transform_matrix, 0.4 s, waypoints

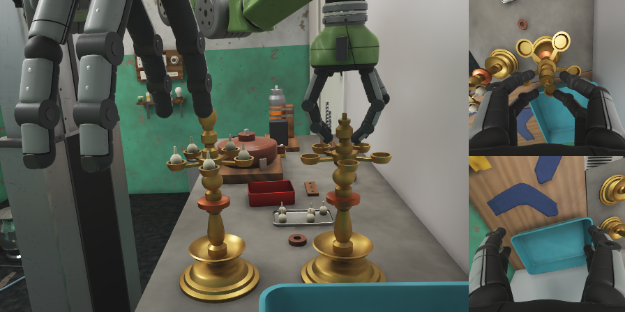R 386 -513 342, 0 0 -100, 0 100 0, 126, tips 18 -74 147, 18 74 147, -18 74 147, -18 -74 147. L 499 -143 252, 0 0 -100, 100 -1 0, 39, tips 18 28 146, 18 -27 146, -18 -21 146, -18 19 147. Base. Camera 540 -766 391, -31 91 -27, 95 31 -6
right matrix: -1.000 0.000 0.000 0.386 0.000 1.000 -0.001 -0.513 0.000 -0.001 -1.000 0.342; gripper: 0.126; thumb: 0.018 -0.074 0.147; index: 0.018 0.074 0.147; middle: -0.018 0.074 0.147; ring: -0.018 -0.074 0.147
left matrix: 0.014 1.000 0.003 0.499 1.000 -0.014 -0.004 -0.143 -0.004 0.003 -1.000 0.252; gripper: 0.039; thumb: 0.018 0.028 0.146; index: 0.018 -0.027 0.146; middle: -0.018 -0.021 0.146; ring: -0.018 0.019 0.147
base: 0.000 0.000 0.000

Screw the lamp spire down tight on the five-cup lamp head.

right matrix: -1.000 0.000 0.001 0.385 0.000 1.000 -0.001 -0.513 -0.001 -0.001 -1.000 0.342
left matrix: -0.463 0.886 0.001 0.507 0.886 0.463 0.001 -0.141 0.000 0.001 -1.000 0.252; gripper: 0.034; thumb: 0.018 0.026 0.147; index: 0.018 -0.025 0.146; middle: -0.018 -0.025 0.146; ring: -0.018 0.024 0.147
